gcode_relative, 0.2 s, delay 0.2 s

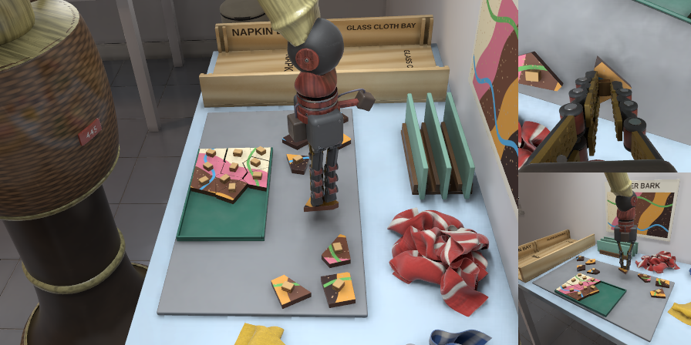R 662 59 78, 1 0 -100, -70 71 -1, 13. Camera 970 -654 768, -40 66 -64, 89 45 -9

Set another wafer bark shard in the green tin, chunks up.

G91 G1 X-49.6 Y-10.6 Z0.4 A0.2 B0.2 C4.9 S10.7
